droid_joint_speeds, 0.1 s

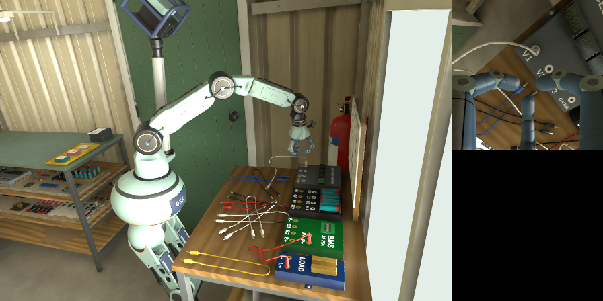R joints -26 49 61 4 61 92, 576 316 117, 1 13 -99, 38 -92 -11, 25, tips 0 -20 132, 18 10 133, -17 10 132. Torso joints 299. Base. Camera 714 -1020 711, -33 86 -39, 94 32 -9

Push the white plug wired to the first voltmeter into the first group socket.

[0.09, -0.69, 1.16, -0.11, -0.41, 0.26, 0.83, 0.000, 0.000, 0.000, 0.000, 0.000, 0.000, 0.000, 0.000, 0.000, 0.000, 0.000, 0.000, 0.00]
